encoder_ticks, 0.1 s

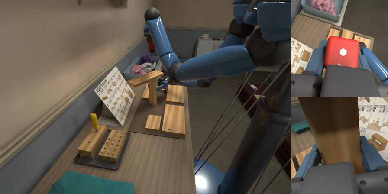R joints 34 15 65 88 -97 -101, 539 -254 159, 44 90 0, 90 -44 0, 72. L joints -36 54 89 28 -98 -21, 560 -267 501, 22 -74 -63, -96 -29 1, 46. Torso joints 712. Base. Camera 254 707 681, 29 -80 -52, -94 -34 0
2430,2215,2783,3054,939,901,72,1634,2662,3059,2370,936,1807,46,712,0,0,2048

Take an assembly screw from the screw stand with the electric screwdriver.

2430,2217,2778,3055,941,900,62,1636,2653,3061,2370,941,1804,36,712,0,0,2048
